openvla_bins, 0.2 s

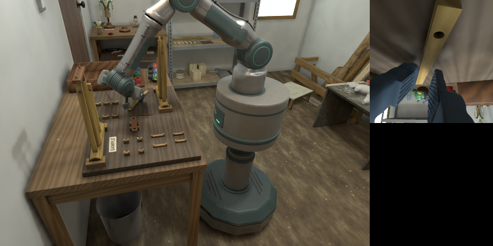R -233 -126 1146, 5 12 99, -93 -36 9, 19. Base. Camera 1356, 2 -83 -56

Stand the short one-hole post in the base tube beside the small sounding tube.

128 134 132 128 128 128 54 128 128 128
